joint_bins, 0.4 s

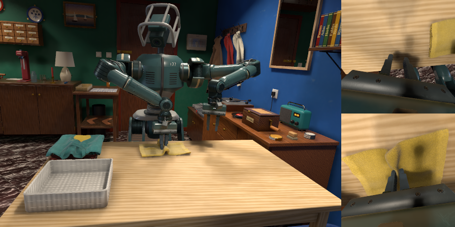R joints 94 12 -118 101 -93 62 -95, 383 -10 819, 1 0 -100, 8 -100 0, 9. L joints 108 57 -119 124 -89 73 -136, 369 231 908, -1 0 -100, -34 -94 0, 29. Torso joints 382. Base. Camera 1381 -162 1229, -96 17 -23, 16 99 5

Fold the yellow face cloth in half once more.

132 130 131 132 132 132 128 10 128 128 128 128 128 128 128 68 128 128 128 128
